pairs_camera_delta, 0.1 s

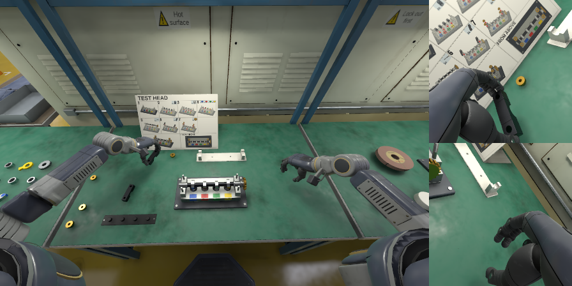R 322 134 676, 0 66 75, -52 -64 56, 40, tips 15 20 124, 24 74 125, 7 74 125, -10 40 66, -21 39 60. L -291 60 738, -1 65 76, -35 71 -61, 71, tips 15 -4 125, 23 -91 125, 6 -91 125, -10 -42 57, -22 -41 51. Base. Camera 710, 0 -66 -75

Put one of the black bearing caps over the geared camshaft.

R: position x=+0 y=+0 z=+0 grip=+1 thumb thumb_x=+0 thumb_y=+0 thumb_z=+0 index index_x=+0 index_y=+0 index_z=+0 middle middle_x=+0 middle_y=+0 middle_z=+0 ring ring_x=+0 ring_y=+0 ring_z=+0 little little_x=+0 little_y=+0 little_z=+0 | L: position x=+49 y=+0 z=-23 rotation rx=-0.1 ry=-1.6 rz=-2.6 grip=-15 thumb thumb_x=+0 thumb_y=-13 thumb_z=+0 index index_x=-1 index_y=+7 index_z=+0 middle middle_x=+0 middle_y=+8 middle_z=-1 ring ring_x=+0 ring_y=-2 ring_z=-1 little little_x=+1 little_y=+1 little_z=+1 | base forward=+0 left=+0 turn_left=+0.0
